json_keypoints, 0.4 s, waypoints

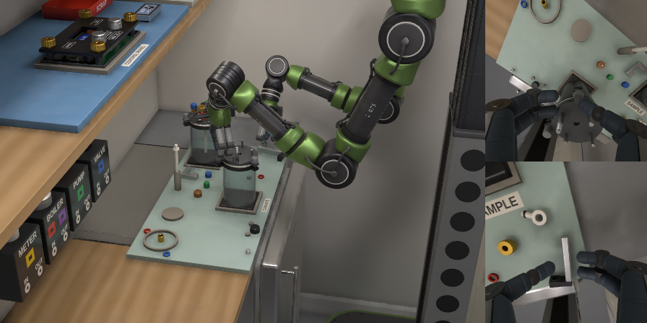R 463 -206 51, 0 0 -100, -20 -98 0, 28, tips 0 -23 129, 12 22 130, -12 22 130. L 527 151 196, -4 8 -100, 50 -86 -9, 27, tips 0 26 133, 12 -18 130, -12 -18 130. Base. Camera 124 1795 1117, 18 -85 -49, -98 -21 0
{"right": {"points": [462.2, -205.5, 170.6, 467.5, -182.1, 50.6, 457.8, -229.1, 50.6], "thumb": [0.0, -23.2, 129.4], "index": [11.5, 22.1, 130.2], "middle": [-11.5, 21.6, 130.4]}, "left": {"points": [532.5, 141.3, 315.3, 539.0, 130.5, 193.7, 515.8, 170.7, 197.9], "thumb": [0.0, 25.6, 133.4], "index": [11.5, -18.3, 130.4], "middle": [-11.5, -18.0, 130.4]}, "base": [0.0, 0.0, 0.000]}

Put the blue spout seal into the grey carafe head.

{"right": {"points": [461.6, -205.7, 170.6, 466.8, -182.3, 50.7, 457.2, -229.3, 50.6], "thumb": [0.0, -23.3, 129.3], "index": [11.5, 22.2, 130.2], "middle": [-11.5, 21.7, 130.3]}, "left": {"points": [533.5, 145.1, 318.3, 539.2, 137.0, 197.0, 518.1, 172.0, 200.6], "thumb": [0.0, 19.5, 129.8], "index": [11.5, -17.8, 130.5], "middle": [-11.5, -17.5, 130.3]}, "base": [-0.1, 0.1, 0.000]}
